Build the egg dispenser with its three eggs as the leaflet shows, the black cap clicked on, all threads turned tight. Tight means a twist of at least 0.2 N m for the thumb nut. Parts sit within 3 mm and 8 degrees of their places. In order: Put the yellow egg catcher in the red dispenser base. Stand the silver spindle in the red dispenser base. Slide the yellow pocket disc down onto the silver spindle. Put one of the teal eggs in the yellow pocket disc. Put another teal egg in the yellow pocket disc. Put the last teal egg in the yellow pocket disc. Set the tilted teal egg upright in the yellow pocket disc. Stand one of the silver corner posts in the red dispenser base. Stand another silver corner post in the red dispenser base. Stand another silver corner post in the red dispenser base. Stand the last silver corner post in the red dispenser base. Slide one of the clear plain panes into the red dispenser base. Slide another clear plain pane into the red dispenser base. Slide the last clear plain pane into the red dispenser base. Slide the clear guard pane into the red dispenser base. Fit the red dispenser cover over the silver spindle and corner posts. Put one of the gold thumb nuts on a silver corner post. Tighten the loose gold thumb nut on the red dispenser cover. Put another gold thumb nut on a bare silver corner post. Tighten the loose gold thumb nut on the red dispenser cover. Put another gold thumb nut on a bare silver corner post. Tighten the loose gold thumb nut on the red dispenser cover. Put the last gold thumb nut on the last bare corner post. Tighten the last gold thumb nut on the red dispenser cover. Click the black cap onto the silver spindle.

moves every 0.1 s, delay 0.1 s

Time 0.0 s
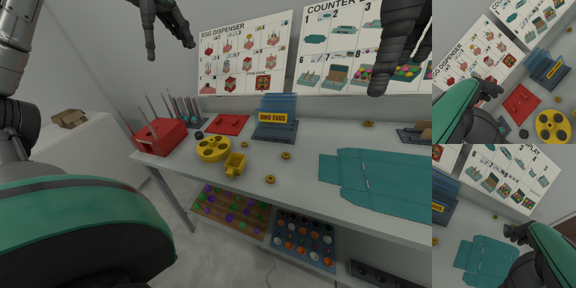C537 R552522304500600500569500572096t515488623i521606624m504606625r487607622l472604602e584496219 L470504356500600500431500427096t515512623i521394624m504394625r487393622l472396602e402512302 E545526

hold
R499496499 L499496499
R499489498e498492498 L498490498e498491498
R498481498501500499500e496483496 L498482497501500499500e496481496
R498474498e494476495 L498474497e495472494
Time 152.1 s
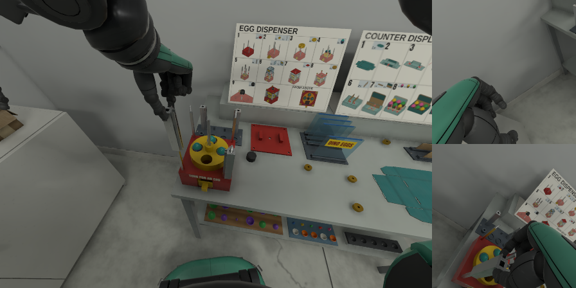C549 R474549314500600498519502598010t515530624i515564625m507545563r490543556l478542551e555494295 L379549313500600500487500401024t515480624i515426625m507457574r490460566l479461559e373529210 E494541

R500536500e496511506
R500537500
R501535500
R500531500
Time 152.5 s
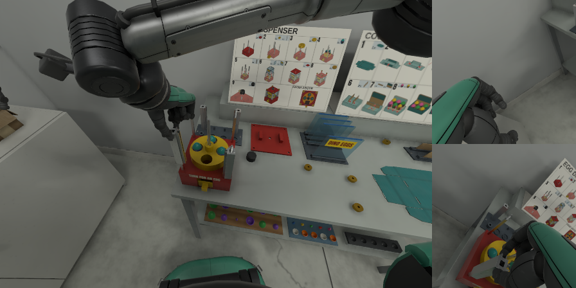C549 R474564314500600498519502598010t515530624i515564625m507545563r490543556l478542551e554498298 L379549313500600500487500401024t515480624i515426625m507457574r490460566l479461559e373529211 E494541

R500523500
R500516500t502521493i503480493
R500508500t501507498i501493498
Rt500499500i500501500
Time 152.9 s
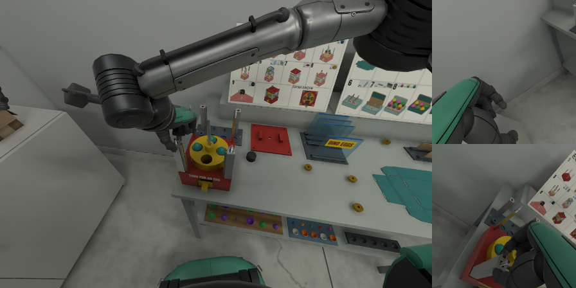C549 R474573313500600498519502598010t515529624i515564625m507545563r490543556l478542551e553503300 L379549313500600500487500401024t515480624i515426625m507457574r490460566l479461559e373529211 E494541

Ri500501500
Rt500498500i500501500
Rt500498500i500502500
Rt500494500i500506500m500500502r500499501l500499501
Rt500493500i500507500m500499506r500499502l501497503
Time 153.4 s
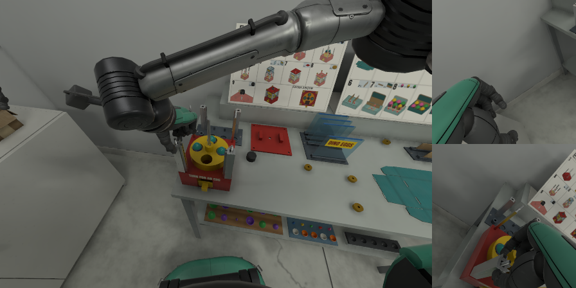C549 R474573313500600498519502598014t515526624i515567625m507545563r490543556l478542551e553503300 L379549313501600500487500401024t515480624i515426625m507457574r490460566l479461559e373529211 E494541

Rt500495500i500505500r500498506l500499504
Rm499500506r500499504l500499503
Rm499500506r500499506l500500506
Rr500499505
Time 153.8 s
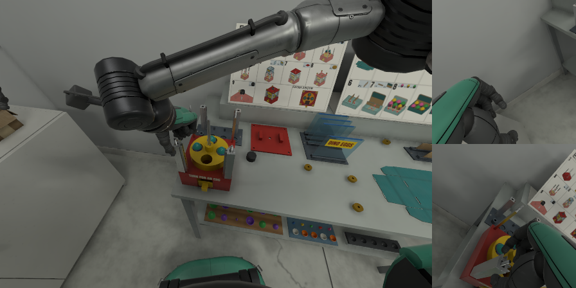C549 R474573313500600498519502598023t515520624i515573625m507544569r490541560l478540554e552503300 L379549313500600500487500401024t515480624i515426625m507457574r490460566l479461559e373529211 E494541

hold
hold
R500489500m500500501r500500501l501500501 L508502505
R501478500 L518504510
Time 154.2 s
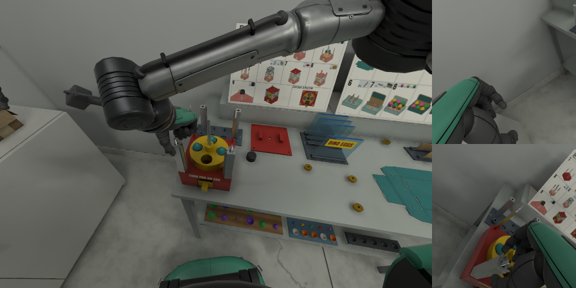C549 R474573313500600498519502598024t515520624i515574625m506543573r490540565l478539559e552503300 L379549313500600500487500401024t515480624i515426625m507457574r490460566l479461559e373529211 E494541

R506465501500499500500e511484493 L528507516
R514460503500498500500e520482491 L536509522501500500500
R531469506500496500500e538488491 L542511525
R547485509500494500500e555499491 L545512526
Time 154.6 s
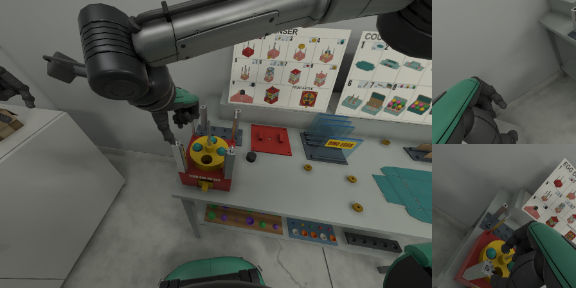C548 R477561314500600498518502598023t515520624i515574625m506543574r490540566l479539560e558498297 L389552320501600500487500401024t515480624i515426625m507457574r490460566l479461559e373529217 E494541

R555493511500493500500e563506488 L547511528
R557496511500492500500e562511483 L547511528e504495537
R556497511500493500500e562514477 L546512527
R555497511500493500500e559517472 L544511526
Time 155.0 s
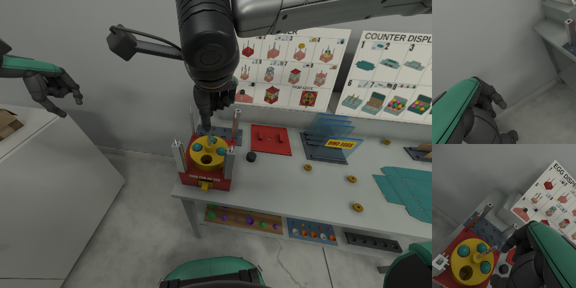C549 R498556319500600499508501600023t515520624i515574625m506543574r490540566l479539560e582500292 L408558331501600500487500401024t515480624i515426625m507457574r490460566l479461559e373528231 E494541

R555497511500492500500e555521467 L545512526
R556497511500492500500e551523462 L545511527
R556498511500493500500 L545513527
R555497511500493500500 L545511527
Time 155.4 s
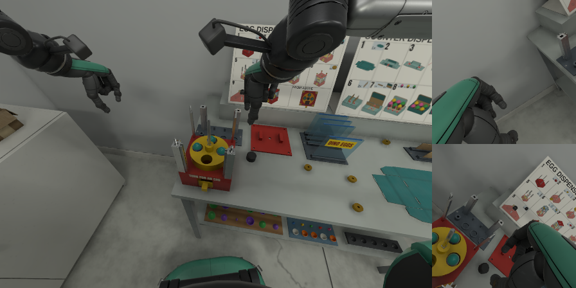C549 R522555324500600499496501600023t515520624i515574625m506543574r490540566l479539560e607508279 L427562343500600500487500401024t515480624i515426625m507457574r490460566l479461559e379527248 E494541

R555498511500493499500 L545512526
R555497511500493499500 L545512526
R556497511500492500500 L545512527e531500536
R556497511500492500500 L544512527e534500534
